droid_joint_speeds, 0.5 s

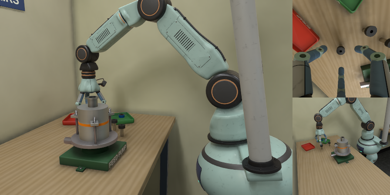R joints 8 26 88 2 56 -140, 518 -76 90, 0 0 -100, -65 76 0, 80, tips 0 -49 147, 41 24 148, -41 24 148. Torso joints 165. Base. Camera 26 799 356, 25 -95 -20, -97 -26 0

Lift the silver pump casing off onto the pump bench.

[-0.15, -0.36, 0.01, -0.05, 0.35, 0.24, 0.22, 0.000, -0.007, -0.001, 0.006, 0.004, 0.000, -0.006, 0.004, -0.001, 0.000, 0.000, 0.000, 0.000]
